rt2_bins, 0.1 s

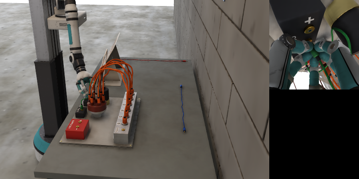R 361 -595 61, 42 -59 -68, 37 -58 73, 13, tips 0 -16 143, 12 -2 146, 9 11 144, -7 10 144, -10 -2 145. Base. Camera 770 -2127 832, -9 90 -42, 100 10 0

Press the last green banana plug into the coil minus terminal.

0 128 127 128 139 125 127 255 128 128 128 128 128 128 128 128 128 128 128 128 128 128 128 128 128 128
